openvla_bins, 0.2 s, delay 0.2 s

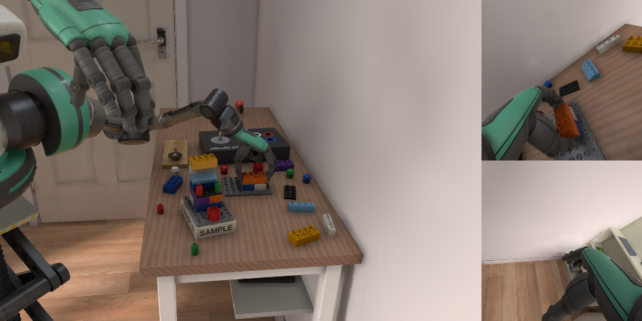R -156 -64 479, -4 90 43, 85 25 -46, 96, tips 15 -12 123, 21 106 124, 4 106 125, -13 107 122, -28 104 102. L 35 40 1076, -3 91 40, -99 4 -16, 58, tips 14 -11 124, 24 -84 125, 6 -84 125, -10 -42 56, -22 -42 51. Base. Camera 537, 4 -90 -43

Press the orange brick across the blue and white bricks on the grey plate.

128 128 128 128 128 128 255 128 128 128 128 128 128 128 128 128 128 128 128 128 128 128 128 126 127 128 128 128 169 128 129 128 128 127 128 128 126 128 128 128 128 128 128 128 128 128 128
